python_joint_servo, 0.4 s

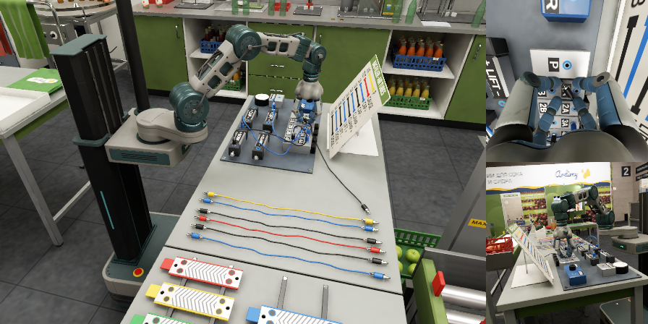R joints 18 -52 41 71 -1 69 82, 616 211 921, 0 0 -100, 67 -74 0, 39, tips 0 -28 157, 27 0 157, 0 30 157, -28 0 157. Torso joints 568. Base. Camera 572 -1043 1584, -14 80 -59, 99 17 -1
arm.servo_j([0.322, -0.904, 0.713, 1.234, -0.010, 1.197, 1.423])
arm.gripper.move(0.039)
arm.move_thumb(0.000, -0.028, 0.157)
arm.move_index(0.027, 0.000, 0.157)
arm.move_middle(0.000, 0.030, 0.157)
arm.move_ring(-0.028, 0.000, 0.157)
torso.move(0.568)
base.move(0.000, 0.000, 0.000)

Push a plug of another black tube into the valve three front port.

arm.servo_j([0.331, -0.947, 0.585, 1.242, 0.088, 1.245, 1.198])
arm.gripper.move(0.031)
arm.move_thumb(0.000, -0.025, 0.156)
arm.move_index(0.022, 0.000, 0.155)
arm.move_middle(0.000, 0.024, 0.156)
arm.move_ring(-0.022, 0.000, 0.156)
